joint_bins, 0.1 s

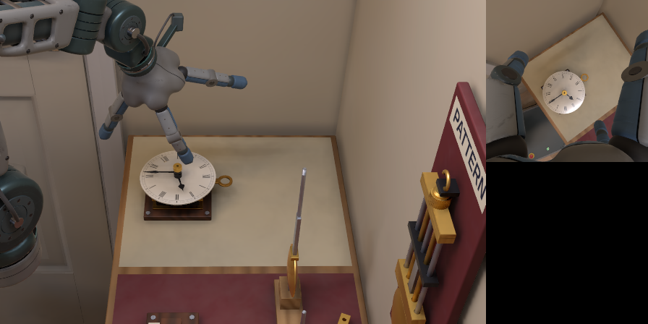R joints 11 -76 -10 130 2 34 129, 383 299 949, 20 38 -90, 45 -85 -26, 159, tips 0 -90 158, 123 0 139, 0 88 159, -123 0 139. Torso joints 523. Camera 685 -618 1768, -14 70 -70, 97 22 3

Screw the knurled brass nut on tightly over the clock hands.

130 125 123 131 129 124 123 255 128 128 128 129 128 127 128 128 128 128 128 128 128
